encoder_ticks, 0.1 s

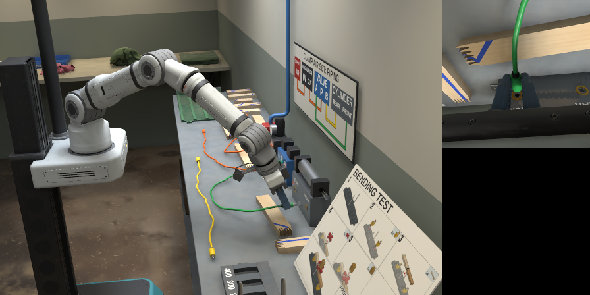R joints 42 60 62 23 43 -59, 668 -462 64, 39 1 -92, -3 100 0, 13. Torso joints 560. Base. Camera 380 -1756 755, 8 93 -36, 99 -10 -4
2523,2732,2758,2314,2536,1381,13,560,0,0,2048

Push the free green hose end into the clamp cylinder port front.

2517,2751,2739,2314,2530,1386,0,560,0,0,2048
